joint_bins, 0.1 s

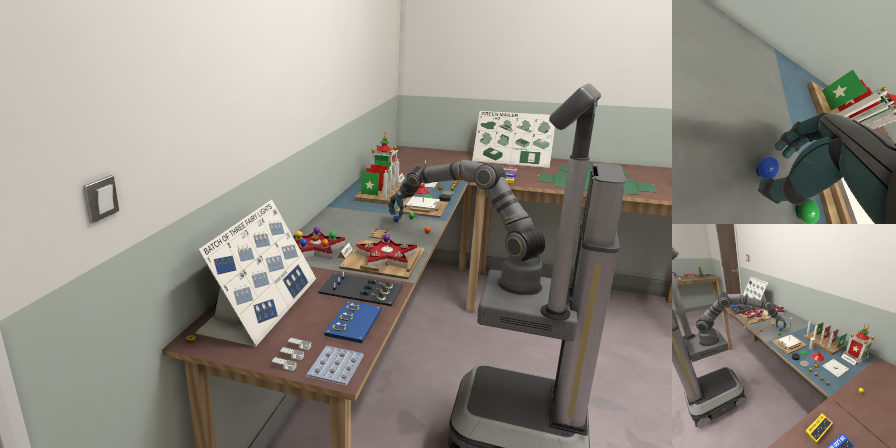R joints 38 36 18 73 -30 39 31, 582 -271 817, 0 0 -100, 77 -64 0, 36, tips 13 15 104, 20 64 105, 6 64 105. Torso joints 350. Base. Camera 26 1868 1640, 34 -87 -37, -93 -36 -1

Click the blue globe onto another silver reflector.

128 128 128 128 128 128 128 115 128 128 128 128 128 128 128 128 128 128 128 128 128
